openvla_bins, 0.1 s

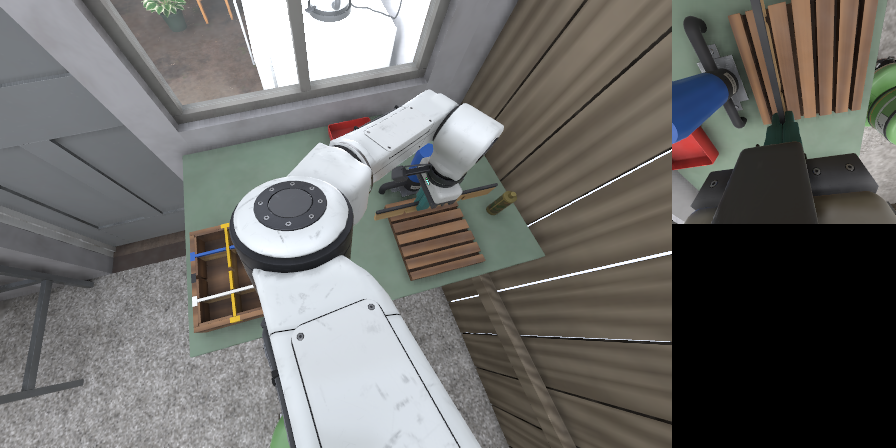R 207 -50 597, 0 38 92, 25 90 -37, 5. Base. Head 27 67. Camera 644, 0 -38 -92

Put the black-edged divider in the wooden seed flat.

114 132 126 128 128 128 1 128 128 128 128 128
